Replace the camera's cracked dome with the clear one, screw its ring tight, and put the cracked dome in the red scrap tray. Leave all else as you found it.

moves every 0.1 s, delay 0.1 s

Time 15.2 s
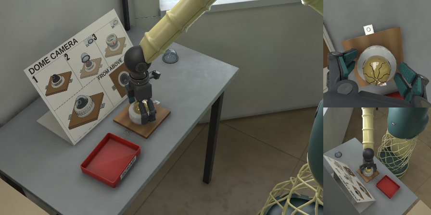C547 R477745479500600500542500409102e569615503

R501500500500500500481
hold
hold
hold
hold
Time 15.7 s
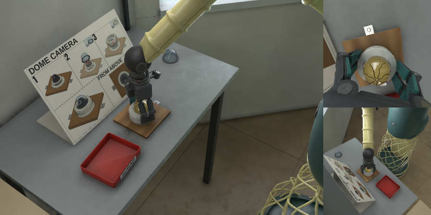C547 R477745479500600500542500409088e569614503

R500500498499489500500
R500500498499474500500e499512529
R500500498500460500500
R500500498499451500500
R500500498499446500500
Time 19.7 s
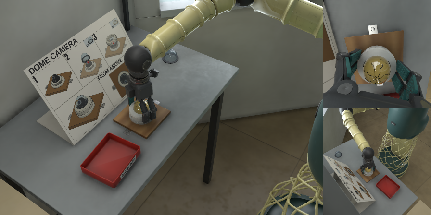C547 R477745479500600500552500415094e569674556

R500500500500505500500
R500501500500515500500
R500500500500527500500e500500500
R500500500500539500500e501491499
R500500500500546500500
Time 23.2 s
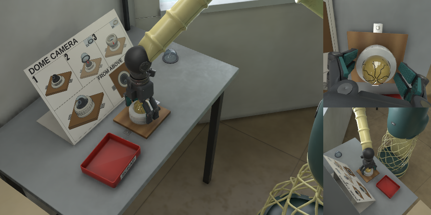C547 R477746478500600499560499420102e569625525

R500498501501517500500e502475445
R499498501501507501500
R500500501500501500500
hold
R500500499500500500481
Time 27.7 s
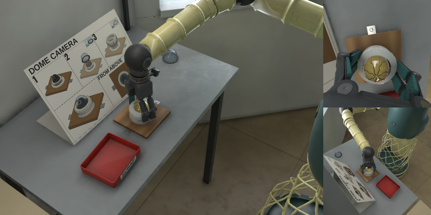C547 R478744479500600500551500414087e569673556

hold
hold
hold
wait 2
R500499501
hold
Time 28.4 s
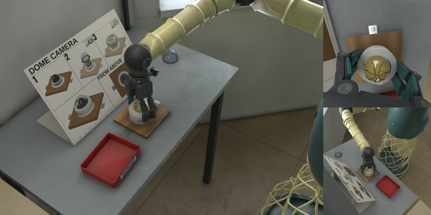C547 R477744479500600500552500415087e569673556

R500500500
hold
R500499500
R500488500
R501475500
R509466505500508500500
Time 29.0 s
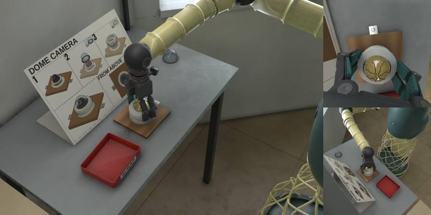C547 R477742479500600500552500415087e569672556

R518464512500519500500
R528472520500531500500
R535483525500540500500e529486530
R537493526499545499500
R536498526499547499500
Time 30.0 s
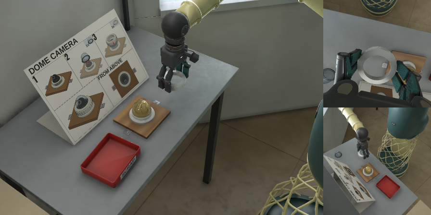C547 R508730500499600500428499430087e596657580

R509539506500535499500
R502537501500523500500
R500531500500510500500
R501522500500503500500
R501516500
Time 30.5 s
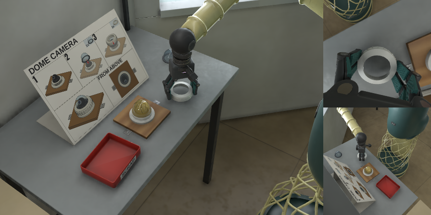C547 R513749504500600500403500477087e598663584

R500508499
R500502499
hold
hold
R500502500500500500515
R500501500
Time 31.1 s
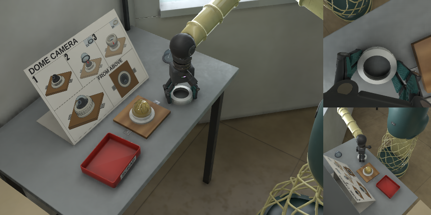C547 R513753504500600500402500478087e598665584

hold
hold
hold
hold
hold
hold
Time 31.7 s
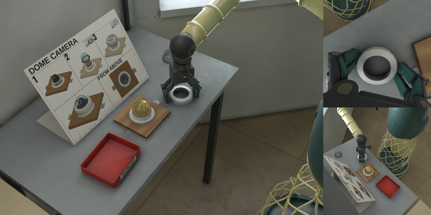C547 R513753504500600500402500478102e598665584

R500485500500501501500
R500470500500504502500
R500459499499515507500
R499454499498526511500e521477508
R499455500496532514500
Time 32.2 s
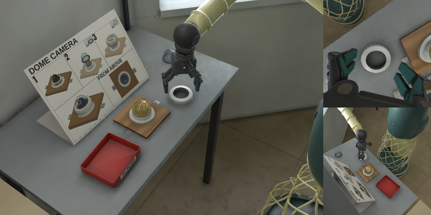C547 R513739504493600499400493494102e601659585

R496458498494534515500
R489465492492534516500
R482473486490534516500e503491499
R476482481487534516500
R472489479485532516500
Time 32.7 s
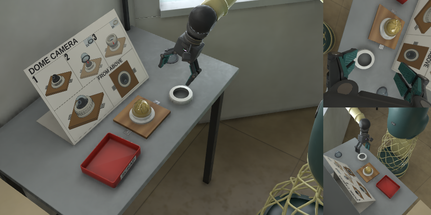C547 R507720500463593499423470557102e609649587

R471494477483531516500
R470497476481530516500
R468500475480529516500e477523492
R466503473479527516500e473532491
R468507475481522513500
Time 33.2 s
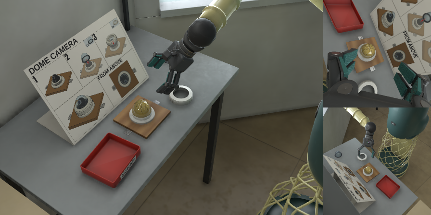C547 R490717487438578499477483596102e600653582

R474509478485516510500
R483512486491509507500
R491514493
R496510497499500502500
hold
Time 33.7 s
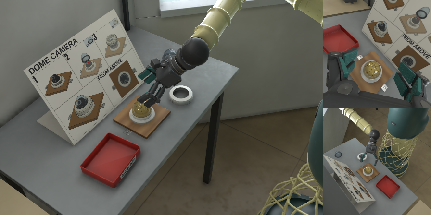C547 R480723479428570499499500600102e590666577

R500500499500500500500
hold
R500500500
hold
hold
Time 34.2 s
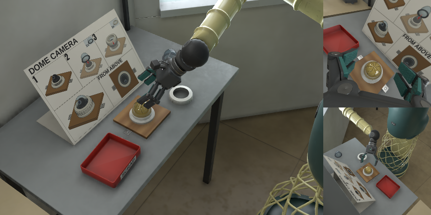C547 R480723479428569499499501600102e589667577

hold
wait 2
R494511499500500500480
R489522499
R489527499
R493525500
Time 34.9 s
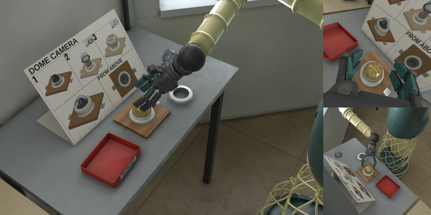C547 R477729479428570499499501600082e587670576

R497520499
R499514499
R500508500
hold
hold
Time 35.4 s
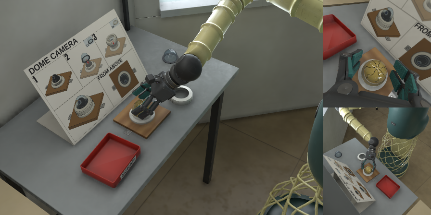C547 R475738479428569499499501600082e585675575

hold
R500500499501500500469
hold
hold
R500499500
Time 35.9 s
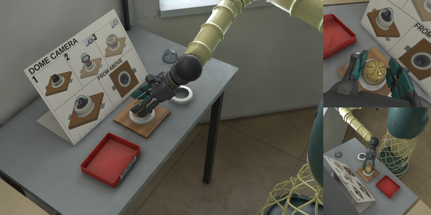C547 R475738479428569499499500600056e585675575

hold
hold
R500486500e501496500
R499473498
R495468486500498500500
R489470473500497500500
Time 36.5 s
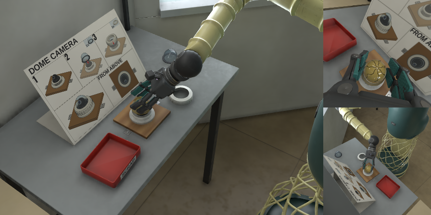C547 R475732479428569499499500600056e586673575

R484480463500496500500
R482490457500495500500
R482496456500494501500
R481499455500494501500
R481500455500494500500e475506468
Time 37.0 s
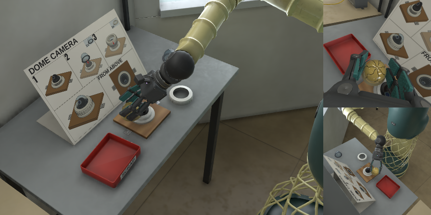C547 R467723459428569493490500600056e574666562

R482502456500494500500
R482505457499494501500
R483509460499495501500
R487515467500496501500
R490519476500497501500
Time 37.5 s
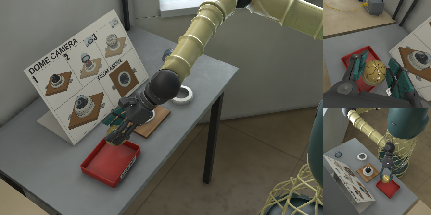C547 R457725435430570486480500598056e562669544

R495519488
R499517496500499500500
R500510499
hold
hold
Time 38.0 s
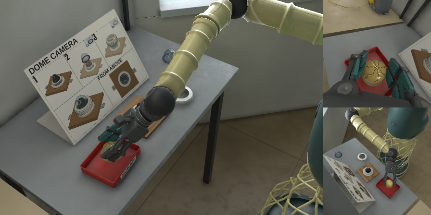C547 R454733428430569484477500597056e558675538

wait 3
R500500500
hold
hold
R498510501
R496520502
R496524502499500500500
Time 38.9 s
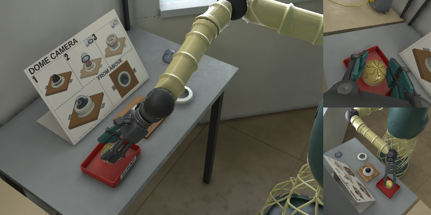C547 R453736429430569484477500597056e558676538

R498522501
R500517500
R500511500
R500506500
hold
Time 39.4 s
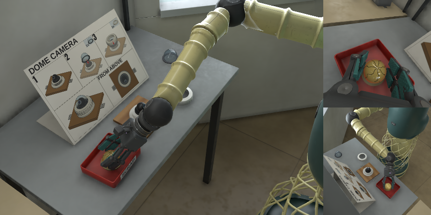C547 R452746429430569483477500597056e557682538

hold
R500501500500500500520
R500500500
hold
hold
hold
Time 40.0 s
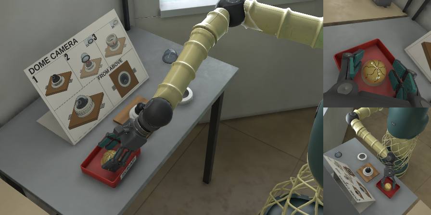C547 R452746429430569483477500597077e557683538

hold
hold
R500483500
R501466501
R503455505500502500500e505474505
R505454512500504499500e507475508
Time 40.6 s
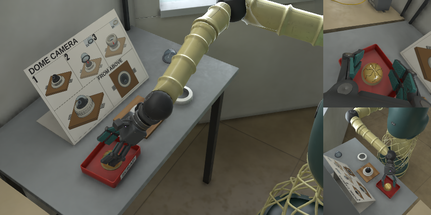C547 R453736430430569483477500597077e558678538

R510464528500505499500
R516476541500506500500
R519487549500507500500
R520494551501507499500
R519499551501507499500
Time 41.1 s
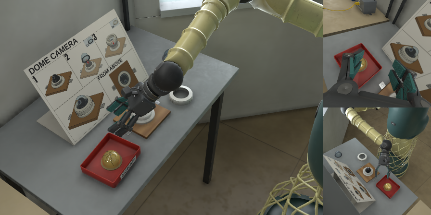C547 R460721449428569491488501599077e566667551

R520500552500507499500e528501537
R520501552500508499500
R520502552500508499500
R520501551500508499500
R521501551500509499500
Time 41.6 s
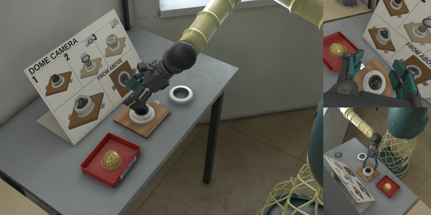C547 R471721477429570501502501600077e582666570

R520501551501509499500
R520501551501508499500e532502527
R520501551500508499500
R521501552500509499500
R520500551500509500500
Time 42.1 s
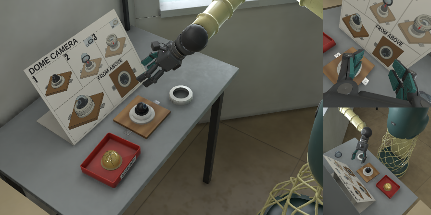C547 R483722505430571512517501598077e600666586

R520500550500508500500
R520500550500508499500e536502520
R521500550500508499500e536505519
R520501551501507499500
R520501550501506499500
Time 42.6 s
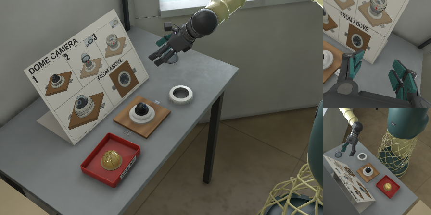C547 R494722532433571522532501595077e620667598

R520503549500506499500
R519507547500506500500
R516514539500505500500
R512521530500504499500e520516508
R507523518e511515505
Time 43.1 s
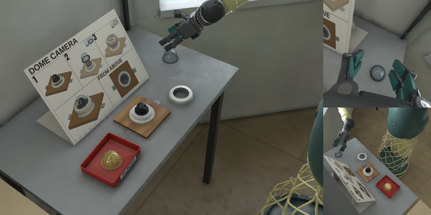C547 R504726557436572528541501591077e640669605

R503519507
R501511501
hold
hold
hold
hold
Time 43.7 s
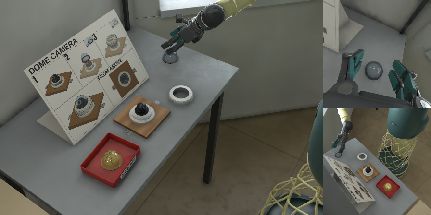C547 R506733560437572529542500591077e643674607

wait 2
R496510503500501501505
R492520506
R492525505
R496524504501500500500
R499518501
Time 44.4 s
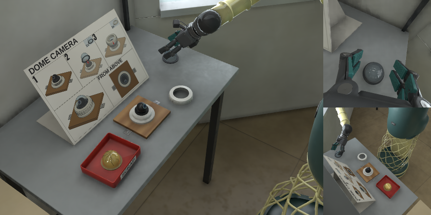C547 R503742562437571530543500590082e640677606

R499513500
R499507500
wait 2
R500499499
hold
R500500499500500500469
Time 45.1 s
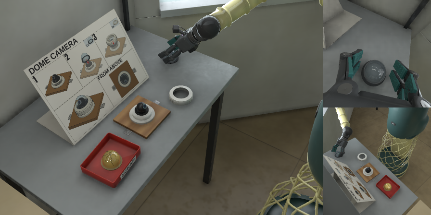C547 R503747563437571530543500590082e639680606

hold
hold
hold
hold
hold
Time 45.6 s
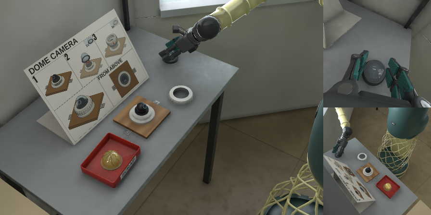C547 R503747563436571530543500590055e639680606

hold
hold
R500484500
R500468500500499500500e505486500
R500455498500497500500e507482500
R499452494500496499500e505479499
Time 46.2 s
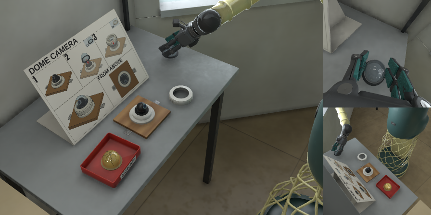C547 R503737563436571529542500591054e641677606

R494458482500495499500
R489468467500494500500
R485480456500493500500
R484490452500493500500
R483495450500493500500
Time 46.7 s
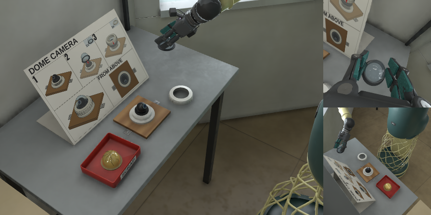C547 R498720547434572522531500595054e635667604

R483498449500492500500e466497486
R484499450500492500500e467501486
R484500449500492501500
R483500450500492501500
R484500450500492500500
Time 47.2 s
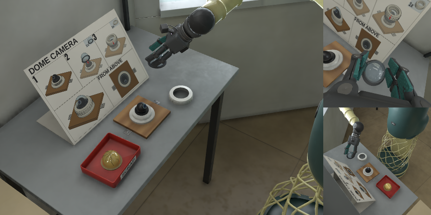C547 R488719520431571513518499598054e617665595

R484500450499492500500
R484500450499492500500e467502479
R484501450500493500500e467503478
R485503452500494500500
R487505458500495501500
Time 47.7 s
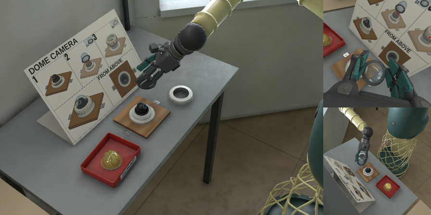C547 R479720493430572503504500600054e598664584

R489508465500496501500
R492512477
R496514487
R499509495
hold
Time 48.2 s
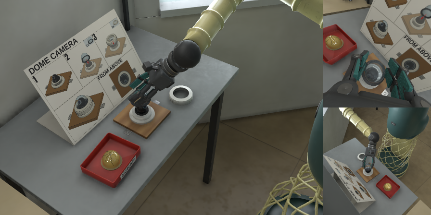C547 R475725479430571500500500600054e586666574

hold
hold
R500500499
hold
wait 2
R501510500500499499500
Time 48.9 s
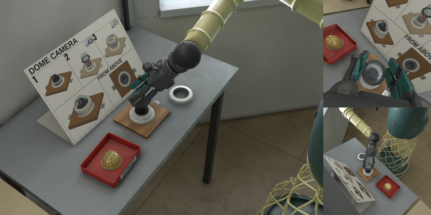C547 R475725479430571500500500600054e586667574

R501519500
R501523500
R501521500499500500500
R501517500e500515503
R500512500
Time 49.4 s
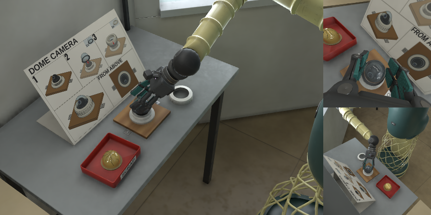C547 R475734479430572499499500600054e585672575

R500506500
hold
hold
hold
R500500499500500500540
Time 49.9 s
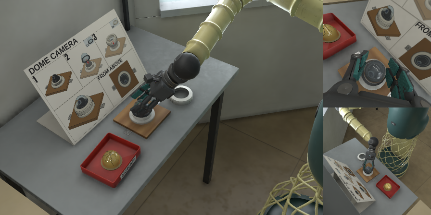C547 R475738479430572499499500600056e585674575

R500500499500500500540
R500500500500500500540
R500500500500500500540
R500500500500500500520
hold
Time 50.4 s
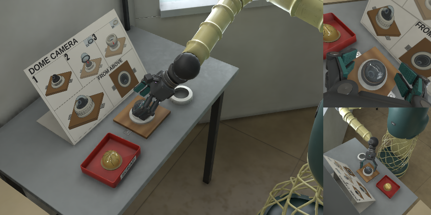C547 R475738479430572499499500600109e585675575

hold
hold
R502485501502498499500
R505472503506494498500
R513470508515483495500
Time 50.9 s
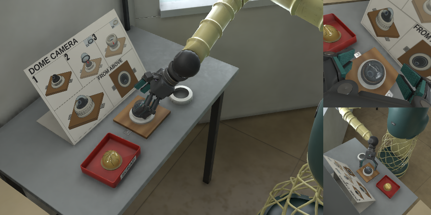C547 R476734479431572499496498600112e585672575

R520478512524473491500e516453502
R522485515527467489500e517457501
R521492515526466489500e515465500
R520494514524466489500e513472500
R519497513522465489500
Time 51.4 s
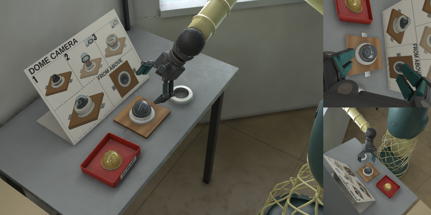C547 R486725486444583499444463574112e593651576

R518499512521464489500
R518500512519464489500
R518500512518464489500e507494503
R518501513516463489500e507499505
R518502513515462488500e506501505
